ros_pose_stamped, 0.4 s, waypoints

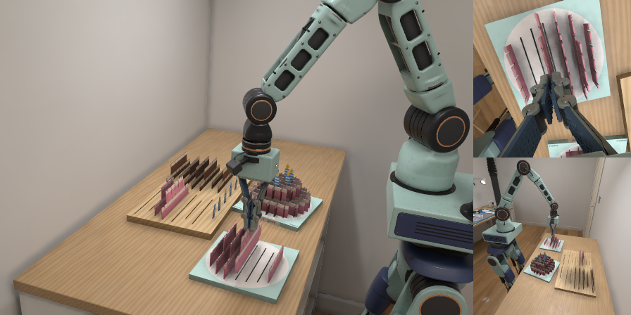R 404 182 125, -1 0 -100, 100 -8 -1, 1. Base. Camera 206 1111 669, 23 -90 -37, -96 -28 6
pose: {position: {x: 0.4042, y: 0.1822, z: 0.1253}, orientation: {x: -0.735, y: -0.678, z: 0.004, w: 0.004}}
gripper: {position: 0.0012}
base: {forward: 0.0000, left: 0.0000, turn_left: 0.000}

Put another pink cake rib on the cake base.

pose: {position: {x: 0.4042, y: 0.1822, z: 0.1153}, orientation: {x: -0.735, y: -0.678, z: 0.002, w: 0.003}}
gripper: {position: 0.0000}
base: {forward: 0.0001, left: -0.0001, turn_left: 0.000}
